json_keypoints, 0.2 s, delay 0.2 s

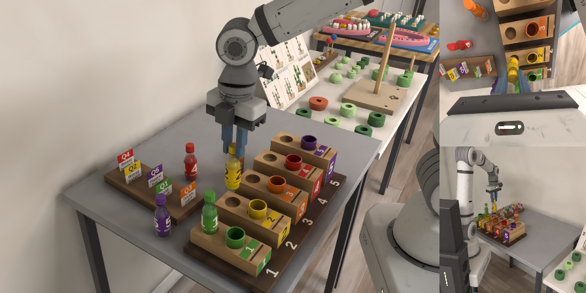R 478 -58 981, 0 -1 -100, -82 57 -1, 21. Base. Camera 471 610 1417, 5 -84 -54, -100 -6 1
{"arm": {"points": [477.7, -57.4, 1101.0, 495.1, -70.1, 981.2, 461.4, -46.8, 980.8]}, "base": [0.0, 0.0, 0.000]}

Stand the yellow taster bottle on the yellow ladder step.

{"arm": {"points": [476.3, -52.4, 1071.6, 492.3, -62.3, 951.7, 461.9, -43.0, 951.5]}, "base": [-0.1, 0.0, 0.000]}
